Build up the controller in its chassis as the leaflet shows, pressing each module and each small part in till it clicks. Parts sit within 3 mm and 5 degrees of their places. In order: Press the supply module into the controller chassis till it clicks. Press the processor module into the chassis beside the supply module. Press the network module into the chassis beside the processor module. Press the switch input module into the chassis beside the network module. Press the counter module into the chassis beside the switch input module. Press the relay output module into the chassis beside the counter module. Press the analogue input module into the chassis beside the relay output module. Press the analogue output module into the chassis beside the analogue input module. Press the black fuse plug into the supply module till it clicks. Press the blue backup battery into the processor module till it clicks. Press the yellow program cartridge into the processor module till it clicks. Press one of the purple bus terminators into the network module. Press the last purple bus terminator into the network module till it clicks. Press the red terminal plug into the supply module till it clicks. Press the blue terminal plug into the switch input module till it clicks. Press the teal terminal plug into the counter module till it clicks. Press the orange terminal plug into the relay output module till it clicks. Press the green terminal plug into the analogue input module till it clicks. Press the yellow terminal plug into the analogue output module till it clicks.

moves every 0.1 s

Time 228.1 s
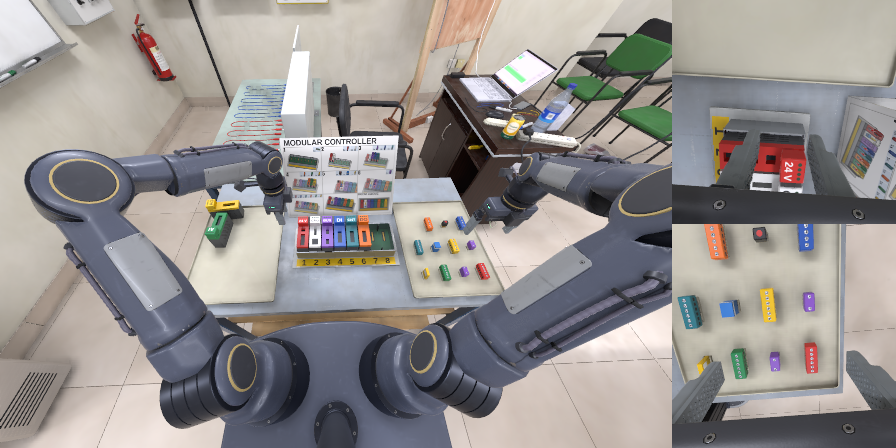C555 R610641342500600500600500505110e585542280 L455647359501600501498499600042e412557301 E498554

L431499493
L429500493
L429500493500501500500
L429499493
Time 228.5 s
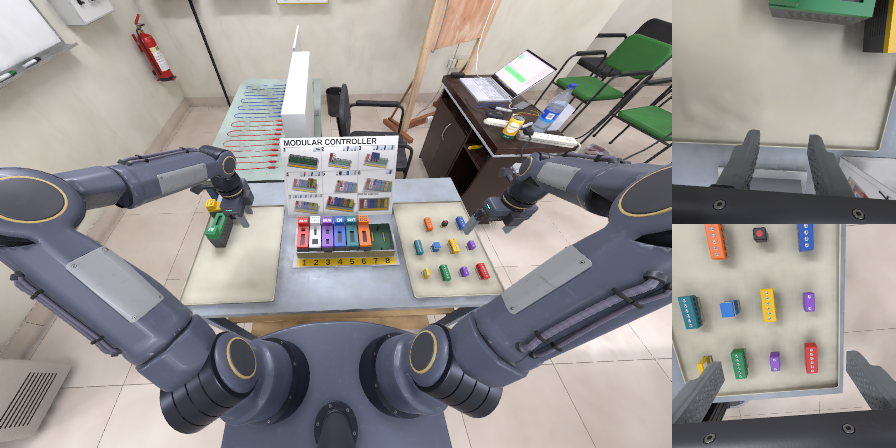C555 R610641342500600500600500505110e585542280 L423647356501600500499500600042e402556289 E498554

L429500493e479504481
L432503493e480508485
L438507494
L455515495500501501500
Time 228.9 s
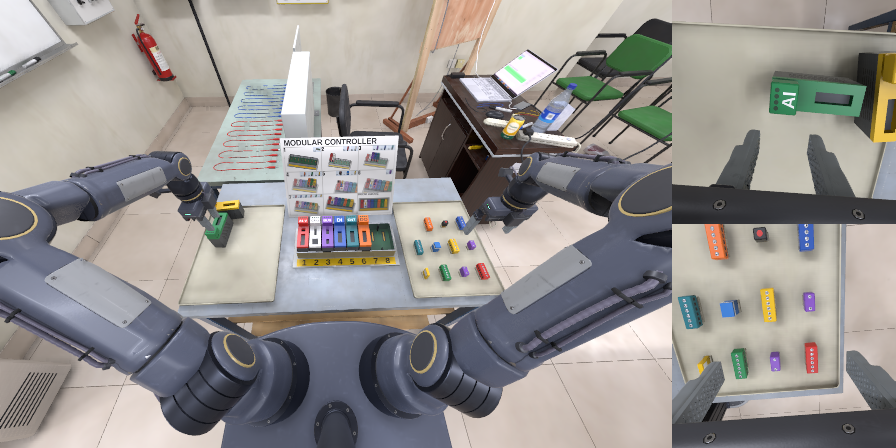C555 R610641342500600500600500505110e585542280 L396649353501600500499500600042e394558282 E498554

L472520497
L489515498
L496506499
L500500499
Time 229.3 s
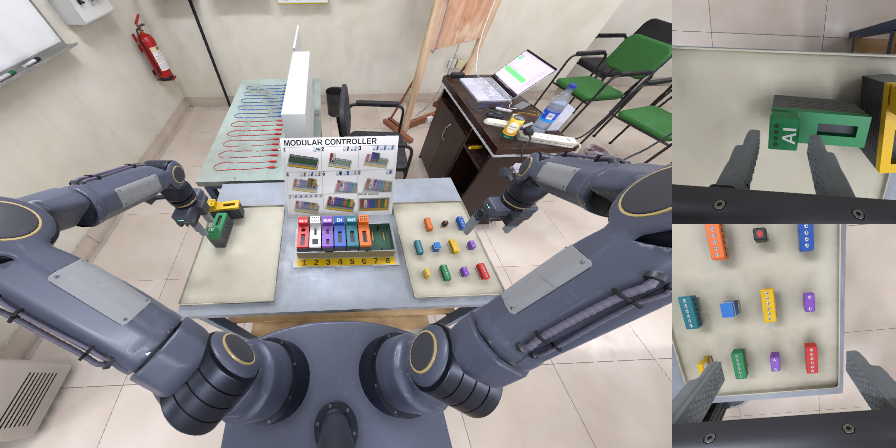C555 R610641342500600500600500505110e585542280 L391655353500600500500500600042e391561283 E498554

hold
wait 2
L501499499
L502499499
hold
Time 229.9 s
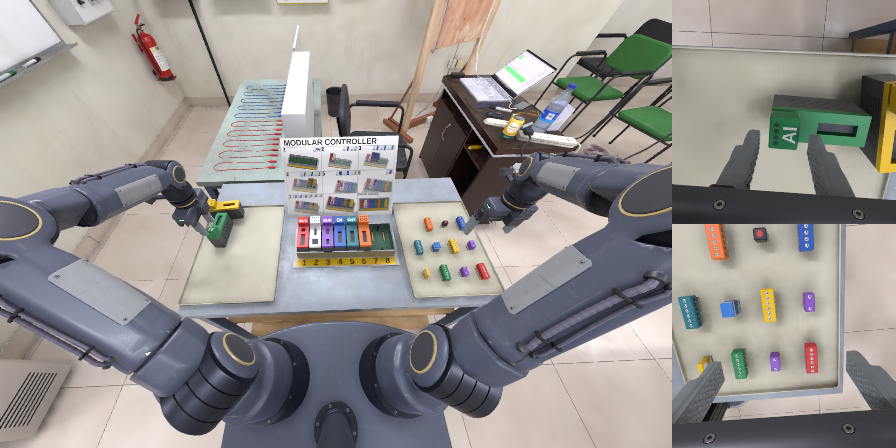C555 R610641342500600500600500505110e585542280 L392655353500600500500500600042e391561283 E498554

hold
hold
L500510499
L500520499
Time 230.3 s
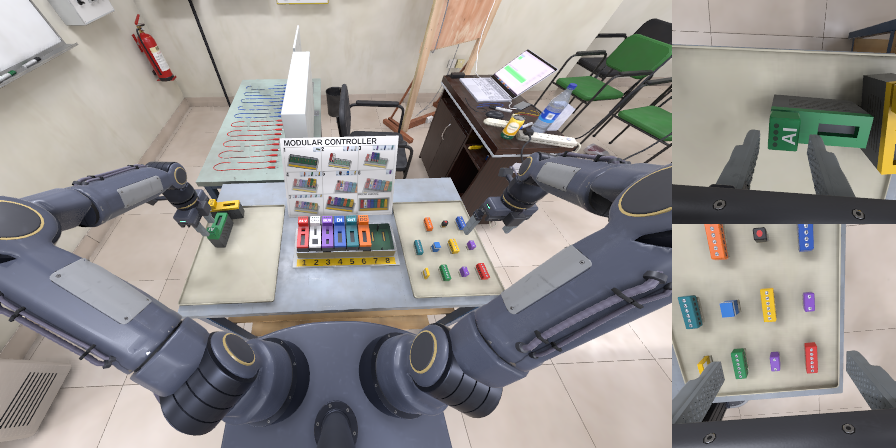C555 R610641342500600500600500505110e585542280 L392656353500600500500500600042e391561283 E498554

L500523499
L500517499500499500460
L501510499500499500460
L501504499500500500460
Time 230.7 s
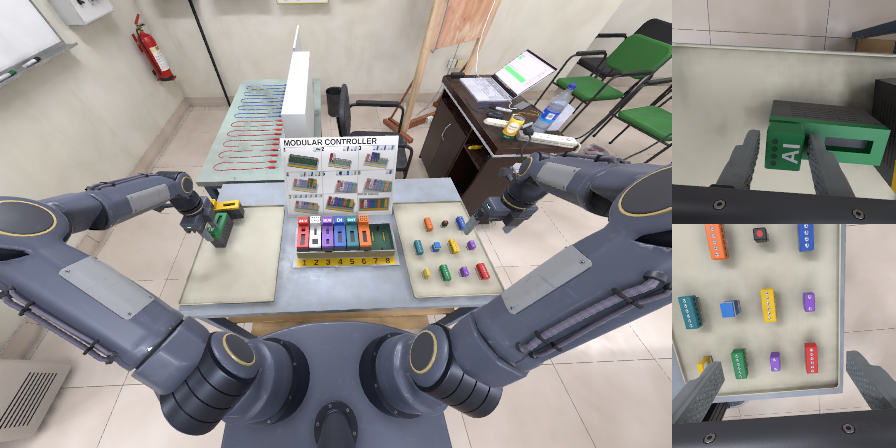C555 R610641342500600500600500505110e585542280 L392664353500600500499500600038e390565286 E498554

hold
L500499499500500500469
hold
L500497499
L500485499500499500500
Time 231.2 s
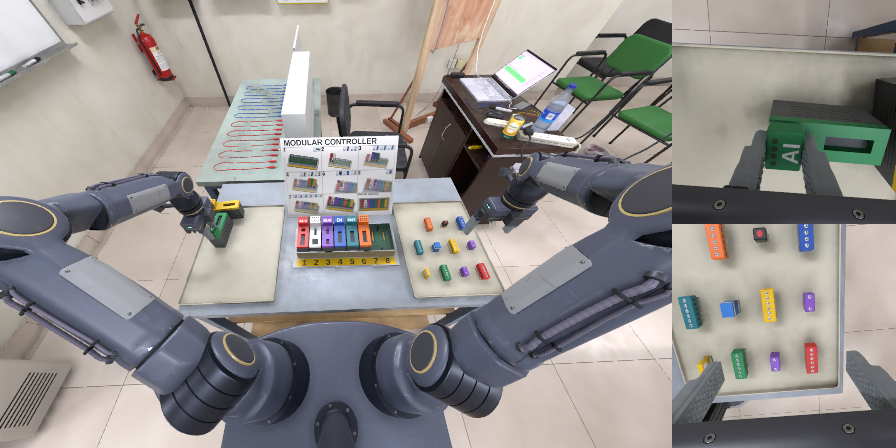C555 R610641342500600500600500505110e585542280 L392663353500600500499500600029e390565286 E498554

L501470499500496500500
L508455500501484500500
L518448501500472500500
L533451503500465500500
